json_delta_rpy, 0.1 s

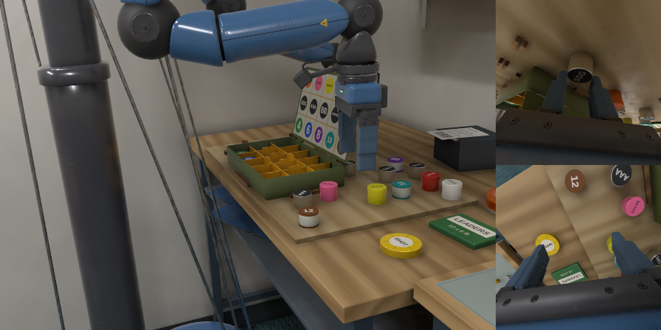R 315 -280 137, 0 0 -100, 22 97 0, 94. L 446 128 51, -36 -31 -88, 65 -76 0, 34. Base. Camera -80 -958 376, 27 91 -31, 95 -31 -6

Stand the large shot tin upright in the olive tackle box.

{"left": {"position": {"x": 2.8, "y": 1.5, "z": 10.0}, "grip": 0.01}}
